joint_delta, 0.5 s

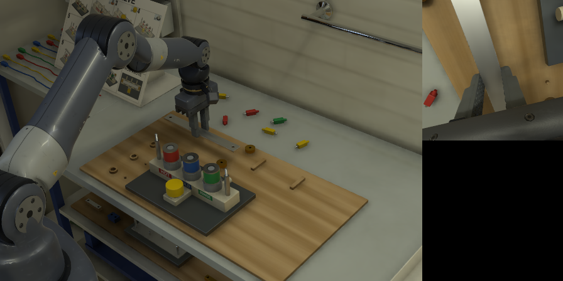R joints -21 69 45 0 65 -77, 645 230 821, 1 1 -100, -99 -14 -1, 25. Torso joints 500. Base. Camera -160 -925 1768, 48 66 -57, 78 -62 -7

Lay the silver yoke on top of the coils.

R541326738500438458475 B500500500
